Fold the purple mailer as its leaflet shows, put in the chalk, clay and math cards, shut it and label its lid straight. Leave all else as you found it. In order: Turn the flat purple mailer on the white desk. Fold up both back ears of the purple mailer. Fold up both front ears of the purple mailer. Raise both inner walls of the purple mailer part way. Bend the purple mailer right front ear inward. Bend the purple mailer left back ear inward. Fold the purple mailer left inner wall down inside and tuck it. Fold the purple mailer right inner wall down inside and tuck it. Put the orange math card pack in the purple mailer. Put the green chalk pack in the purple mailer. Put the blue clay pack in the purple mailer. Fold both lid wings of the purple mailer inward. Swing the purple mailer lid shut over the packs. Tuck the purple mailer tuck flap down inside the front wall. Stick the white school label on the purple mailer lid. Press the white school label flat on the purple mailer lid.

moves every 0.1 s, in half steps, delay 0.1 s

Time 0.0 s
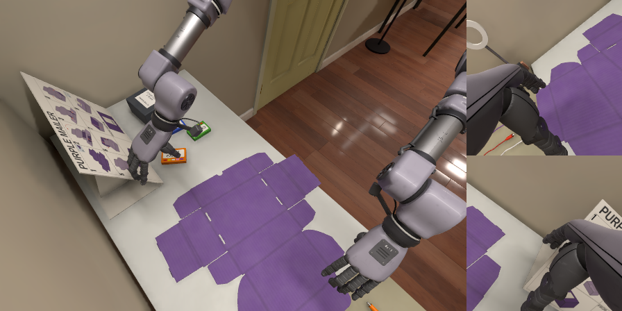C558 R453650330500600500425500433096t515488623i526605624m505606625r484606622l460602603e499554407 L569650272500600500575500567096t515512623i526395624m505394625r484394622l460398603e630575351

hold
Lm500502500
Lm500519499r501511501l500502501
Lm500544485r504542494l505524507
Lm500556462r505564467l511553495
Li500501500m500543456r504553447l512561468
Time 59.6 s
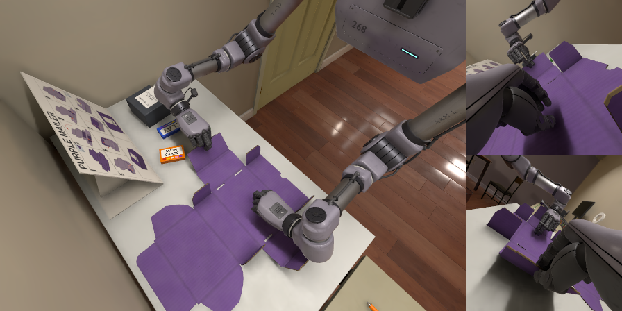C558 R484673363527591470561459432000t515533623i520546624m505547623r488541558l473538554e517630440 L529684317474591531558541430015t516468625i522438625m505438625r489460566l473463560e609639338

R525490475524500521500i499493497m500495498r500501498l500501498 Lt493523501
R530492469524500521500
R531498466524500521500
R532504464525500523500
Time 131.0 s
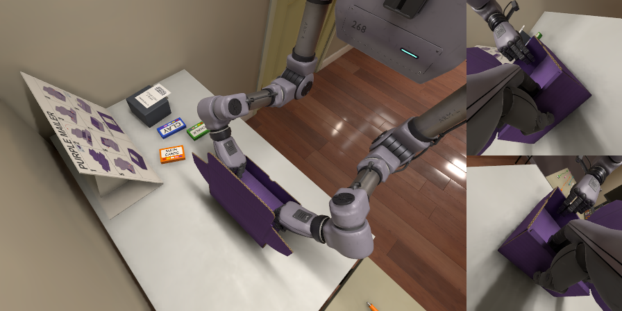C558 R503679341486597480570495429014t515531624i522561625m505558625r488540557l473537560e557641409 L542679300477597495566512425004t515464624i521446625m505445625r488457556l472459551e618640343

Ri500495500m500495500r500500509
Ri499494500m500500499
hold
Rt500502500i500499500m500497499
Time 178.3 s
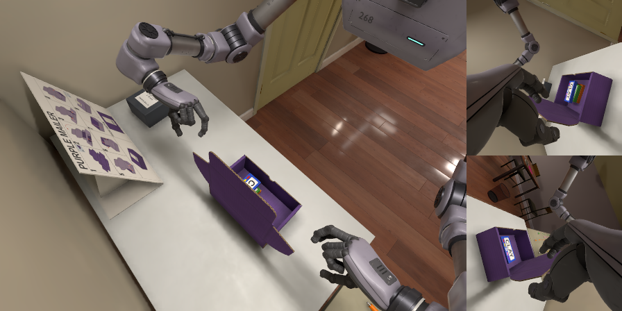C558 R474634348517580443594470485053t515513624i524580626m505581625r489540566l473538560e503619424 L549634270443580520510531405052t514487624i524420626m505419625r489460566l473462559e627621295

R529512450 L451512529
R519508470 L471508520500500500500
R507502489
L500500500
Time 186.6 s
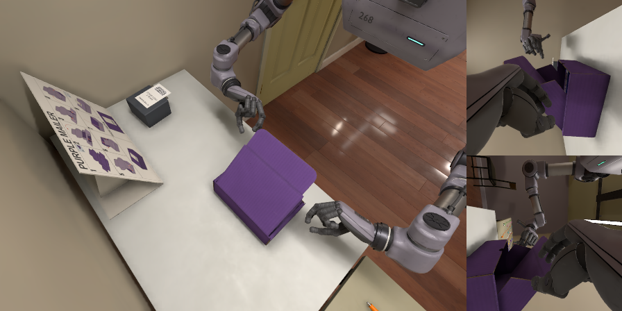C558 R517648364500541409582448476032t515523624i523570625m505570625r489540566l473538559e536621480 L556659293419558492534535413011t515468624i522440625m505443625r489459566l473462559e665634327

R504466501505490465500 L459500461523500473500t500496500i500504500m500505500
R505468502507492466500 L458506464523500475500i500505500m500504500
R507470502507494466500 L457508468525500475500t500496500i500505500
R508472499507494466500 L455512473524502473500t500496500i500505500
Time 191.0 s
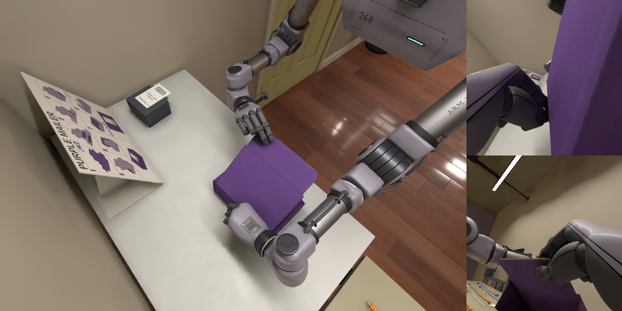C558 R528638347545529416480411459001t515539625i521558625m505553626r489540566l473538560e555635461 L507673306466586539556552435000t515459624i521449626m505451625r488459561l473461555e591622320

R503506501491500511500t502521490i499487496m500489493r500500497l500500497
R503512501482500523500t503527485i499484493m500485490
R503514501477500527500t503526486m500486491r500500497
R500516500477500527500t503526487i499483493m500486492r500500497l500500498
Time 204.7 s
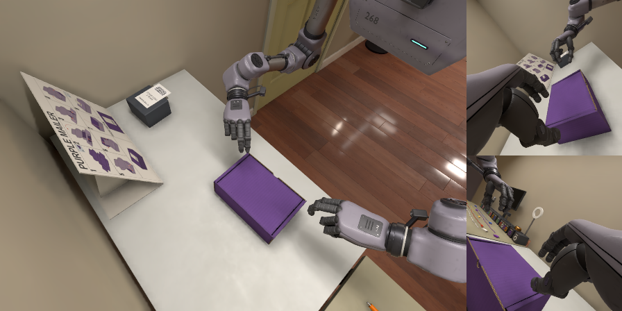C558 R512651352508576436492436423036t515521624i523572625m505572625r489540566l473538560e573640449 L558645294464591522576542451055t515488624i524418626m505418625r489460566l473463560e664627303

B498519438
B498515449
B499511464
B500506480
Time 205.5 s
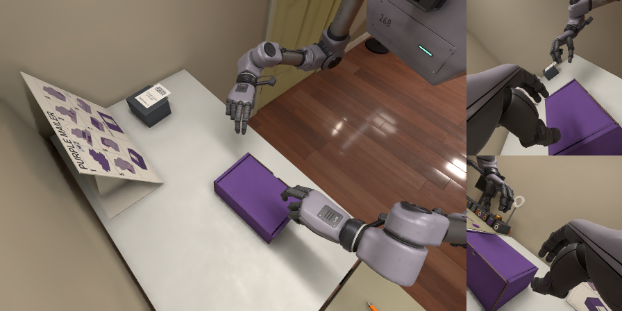C558 R512651366494576436475436427036t515521624i523572625m505572625r489540566l473538560e592640448 L544645300470591530564542436055t515488624i524418626m505418625r489460566l473463560e649627286

hold
R482504521499504503500
R462508543495510504500
R443510564494514506500t500499500
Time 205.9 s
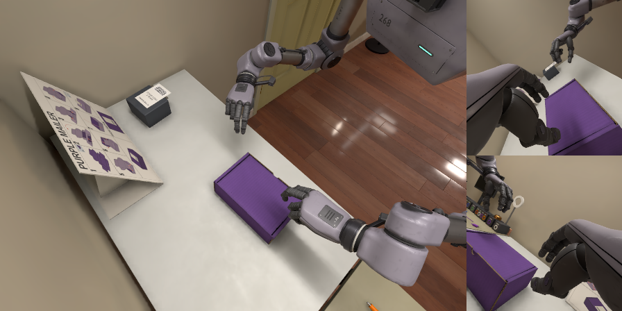C558 R510651368492576435475436428036t515521624i523572625m505572625r489540566l473538560e591639451 L544644300470591529564542436055t515488624i524418626m505418625r489460566l473463560e650627286

R432512574494516508500
R431514576492516509500
R427514578492516507500m500501500
R429514577492516507500
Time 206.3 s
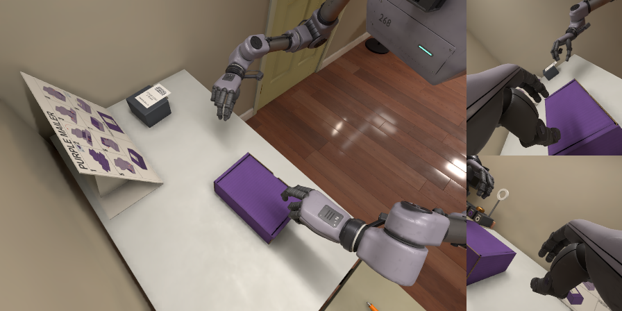C558 R496654383481572433471431434036t515521624i523572625m505572625r489540566l473538560e580631473 L544644300470591530564542436055t515488624i524418626m505418625r489460566l473463560e650627286

R429514577492518509500
R428514580492518509500
R427514578492518507500
R426512576492518507500
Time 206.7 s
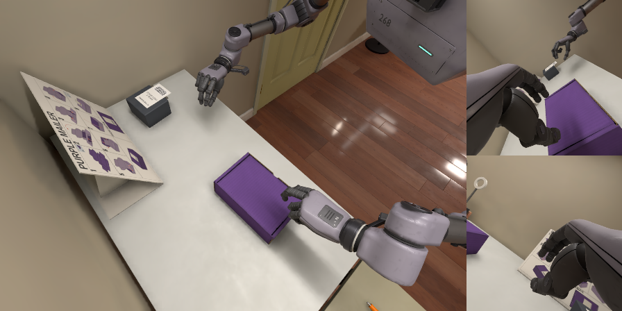C558 R480657400468567433467426442037t515521624i523572625m505573625r489540566l473538560e568620486 L544645300470591530564542436055t515488624i524418626m505418625r489460566l473463560e650627286

R428512575492516509500
R431512576492516509500
R428514575492518509500
R428516575492518509500
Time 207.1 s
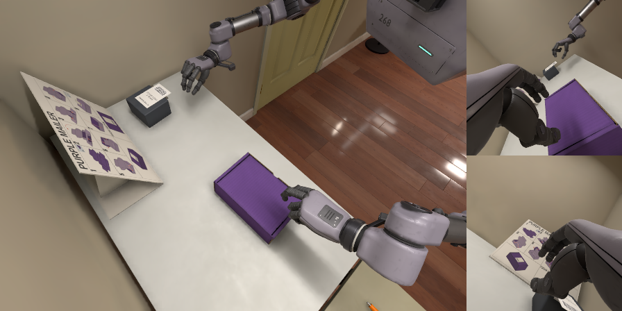C558 R464659418456560434465420451037t515521624i523572625m505573625r489540566l473538560e560616488 L544645300470591530564542436055t515488624i524418626m505418625r489460566l473463560e650627286

R432514572494516506500
R441512562496514506500
R455510549496512506500
R476506527
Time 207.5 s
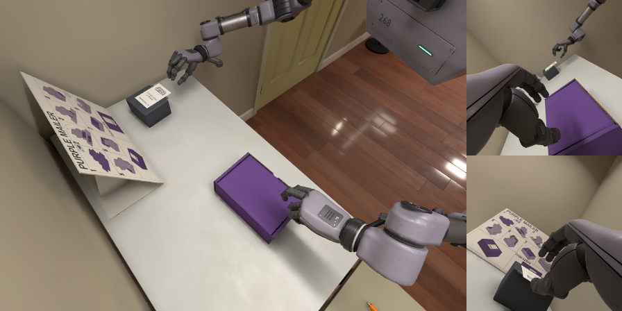C558 R449662433445554437464416459037t515521624i523572625m505573625r489540566l473538560e550616482 L544645300470591530564542436055t515488624i524418626m505418625r489460566l473463560e650627286

hold
R500502500
hold
R497504499t500502500i500498500m500498500
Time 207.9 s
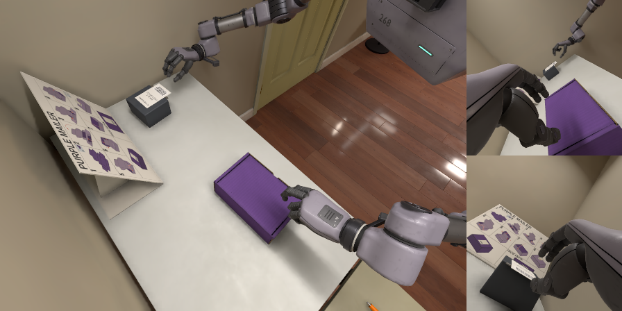C558 R446663437443553438464415461037t515521624i523572625m505573625r489540566l473538560e547616480 L544645300470591530564542436055t515488624i524418626m505418625r489460566l473463560e650627286

R490520491500502500500t500504500
R483536481t501508499i500496500m500496499r500501498l500500498
R478532472t500502500i500498500m500498500r500501500l500500499
R473522469t500504500i500495500m500495500l500500501
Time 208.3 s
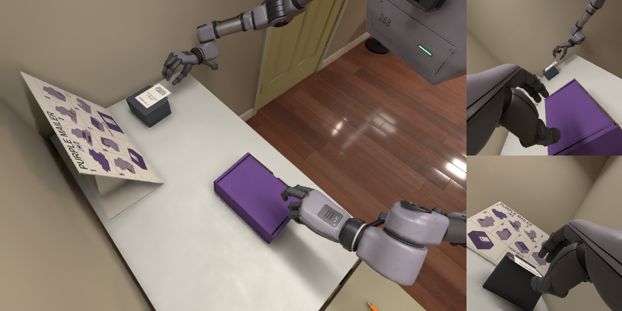C558 R444667435442553438464415461031t515524624i523570625m505571625r489540566l473538559e544618475 L544645301470591529564542436055t515488624i524418626m505418625r489460566l473463560e650627286

R470514468r500500501l500500501
R471508470t500504499i500498499m500499499
R483504481t499500500i500499500m500499500
Rt500502500i500499500m500499500
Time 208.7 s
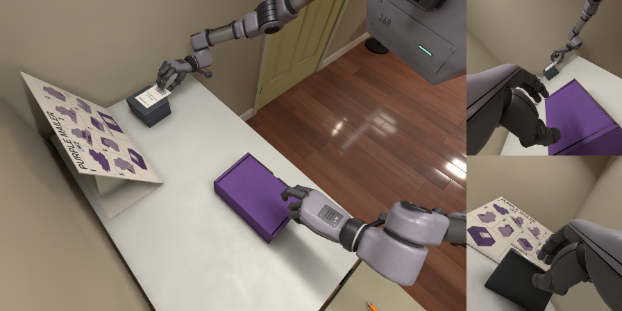C558 R437670428442553438464415461023t515528624i522566625m505567625r489540566l473538560e535617465 L544645300470591529564542436055t515488624i524418626m505418625r489460566l473463560e650627286

Rt500506499i500496500m500496500r500500498l500500499
Rt500500501i500499500m500499500r500499500l500500501
R498498501t500502500i500497500m500497500l500500501
Rt500502501i500496501m500496501r500500501
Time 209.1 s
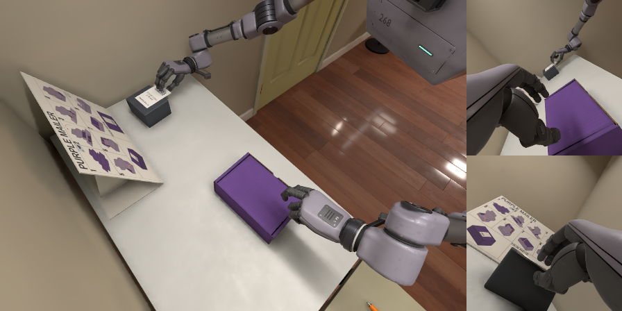C558 R437670427442553438464415461017t515532624i522563625m505564625r489540565l473538559e534617464 L544645300470591530564542436055t515488624i524418626m505418625r489460566l473463560e650627286

Rt500505500i500496500
Ri500495500m500495500l500500499
Rt500505500i499494500m500494500
Rt500505500m500494500
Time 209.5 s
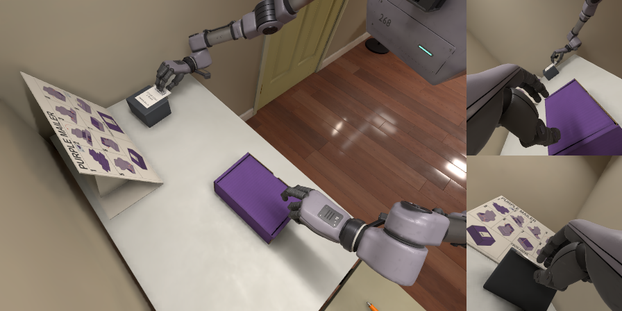C558 R437670428442553438464415461011t515534624i522560625m505560626r489540566l473538560e534617464 L544645300470591530564542436055t515488624i524418626m505418625r489460566l473463560e650627286

Ri499494500m500495500
Rt500505500i500498500m500494500
Rt500504498i500496498m500497498
R500502500t501510496i500494497m500495497r500500498l500500498
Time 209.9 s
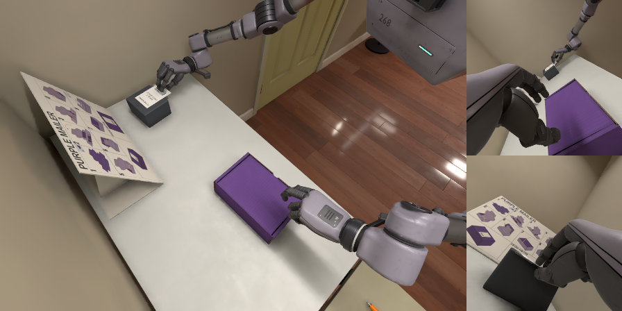C558 R437670428442553438464415461003t515537625i521555626m505555626r489540566l473538559e534617464 L544645300470591530564542436055t515488624i524418626m505418625r489460566l473463560e650627286

Rt502514494i499491496m500493495r500500497
Rm500492496l500500497
Rm500492496r500500497
Rt501509497r500500497l500500498
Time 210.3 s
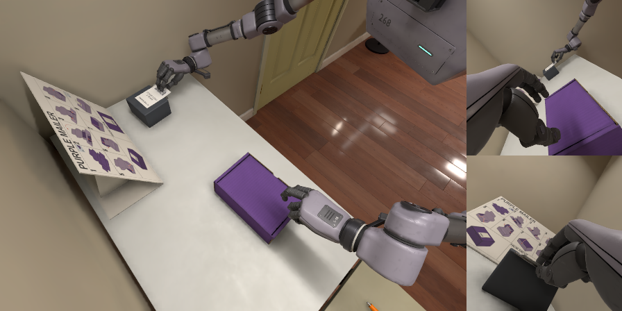C558 R436670427442552438464415462000t515541623i521554625m505555625r489540564l473538557e534617464 L544645300470591530564542436055t515488624i524418626m505418625r489460566l473463560e650627286

Rl500500498
Rr500500497l500500498
hold
Rr500501497l500501498
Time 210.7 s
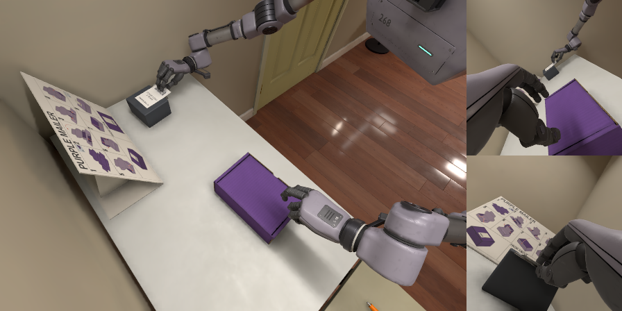C558 R436670427442552438464415462000t515541623i521554625m505555625r489540560l473538555e534617464 L544645300470591530564542436055t515488624i524418626m505418625r489460566l473463560e650627286

R501496502
R503488501
R504480505r500501498l500501498
R507472508
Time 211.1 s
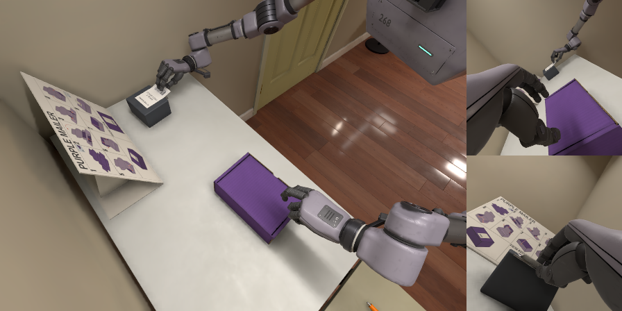C558 R436668427442553438464415461000t515541623i521554625m505554625r488541558l473539553e536618466 L544644300470591530564542436055t515488624i524418626m505418625r489460566l473463560e650627286

R508462510
R507452508
R506446506
R508442506
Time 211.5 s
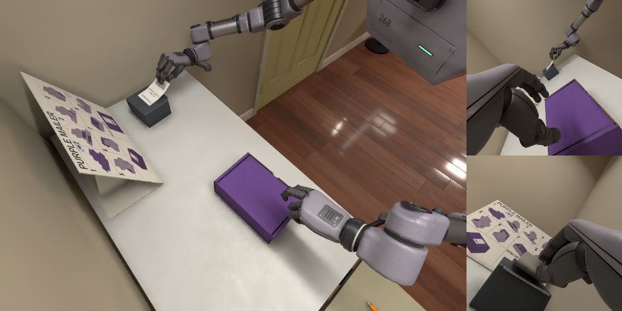C558 R438661429442553438464415461000t515542623i521553625m505552624r488542556l472539551e542618474 L544645300470591530564542436055t515488624i524418626m505418625r489460566l473463560e650627286

R509442508
R507444508
R506450506
R503462503
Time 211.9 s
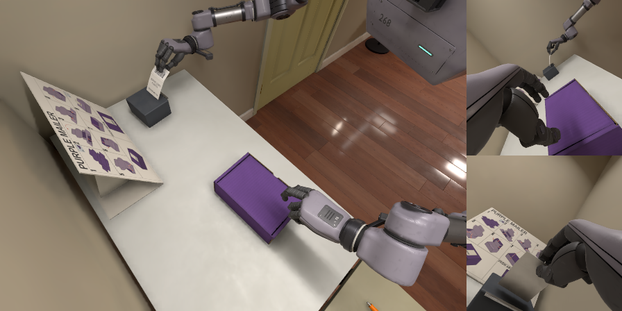C558 R440648431442553438464415461000t515542623i521553625m505552624r488542556l472539551e547613484 L544645300470591530564542436055t515488624i524418626m505418625r489460566l473463560e650627286

R503478501
hold
hold
hold
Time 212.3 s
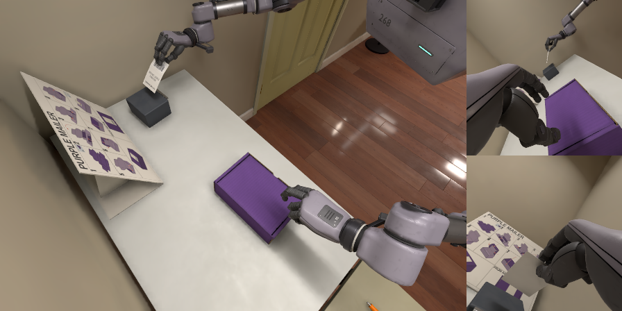C558 R440643431442553438464415461000t515542623i521553625m505552624r488542556l472539551e548610488 L544645300470591530564542436055t515488624i524418626m505418625r489460566l473463560e650627286

B498502500
B493510500
B486520500
B478530500
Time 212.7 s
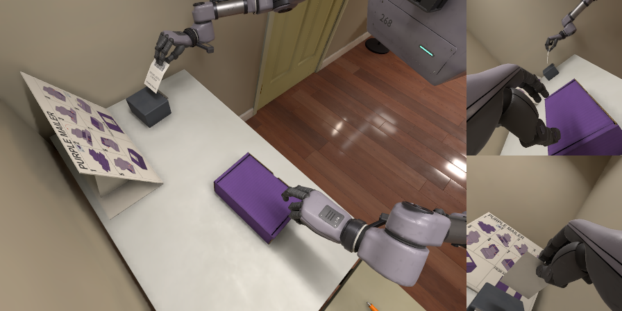C558 R441642431442553438464415461000t515542623i521553625m505552624r488542556l472539551e550610486 L545645300470591530564542436055t515488624i524418626m505418625r489460566l473463560e651627285

B472539500
B467545500
B464549501
B463551501
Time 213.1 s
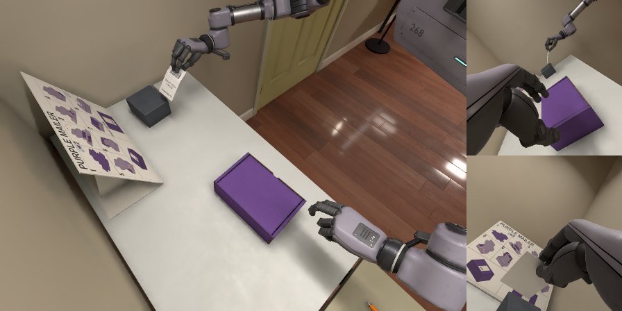C558 R458643420442553438464415461000t515542623i521553625m505552624r488542556l472539551e567610477 L562645290470591530564542436055t515488624i524418626m505418625r489460566l473463560e668627275

B464551500
B466547500
B470541500
B475534500
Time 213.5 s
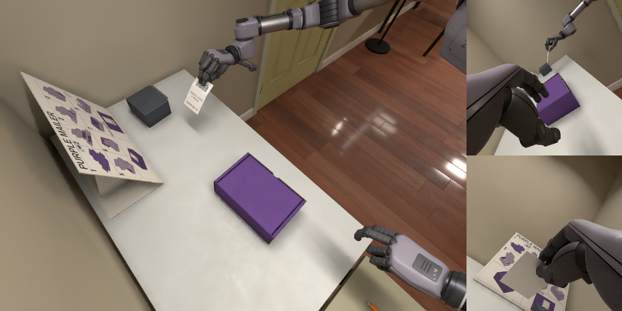C558 R482643406442553438464415461000t515542623i521553625m505552624r488542556l472539551e590610463 L586645276470591529564542436055t515488624i524418626m505418625r489460566l473463560e692627262

B482525500
B489515500
hold
hold
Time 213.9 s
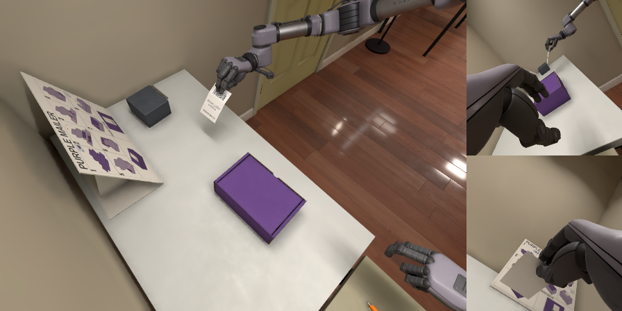C558 R495643399442553438464415461000t515542623i521553625m505552624r488542556l472539551e602610456 L599645268470591529564542436055t515488624i524418626m505418625r489460566l473463560e704627254

hold
hold
hold
hold
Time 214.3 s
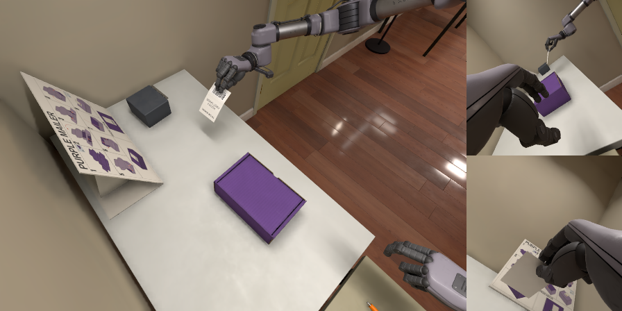C558 R494643399442553438464415461000t515542623i521553625m505552624r488542556l472539551e602610456 L598645269470591529564542436055t515488624i524418626m505418625r489460566l473463560e704627255

R509500478
R521500451t501509497i499493497m500496498r500501500l500501500
R532500428
R537498416500502500500
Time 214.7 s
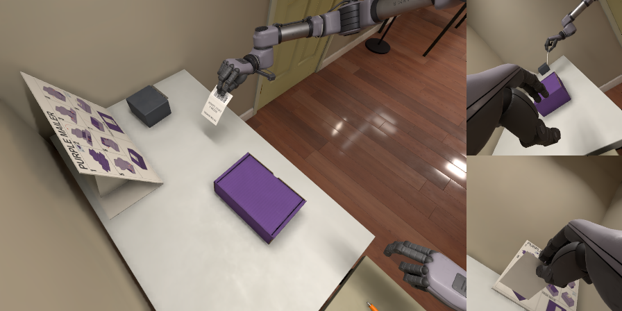C558 R497643394442553438464415461000t515542623i521553625m505552624r488542556l472539551e604612455 L598645269470591530564542436055t515488624i524418626m505418625r489460566l473463560e704627255

R539500409
R541500408
R538500413
R534500421
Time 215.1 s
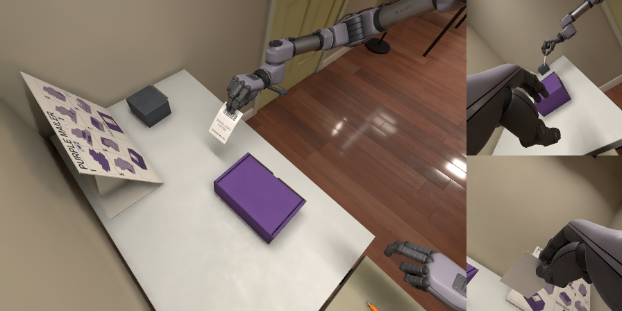C558 R505643375441553439464415461000t515541623i521553625m505553624r488543556l472540551e611620450 L599645269470591529564542436055t515488624i524418626m505418625r489460566l473463560e704627255

R533498423500502500500
R533496423
R536498420
R536500418
